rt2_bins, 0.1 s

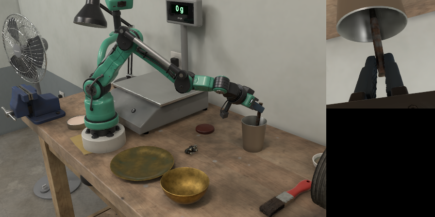R 497 -16 134, 63 49 -60, -61 79 1, 10. Camera 346 -1017 571, -12 91 -40, 99 11 -5

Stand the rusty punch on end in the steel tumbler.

0 128 128 120 128 128 128 234
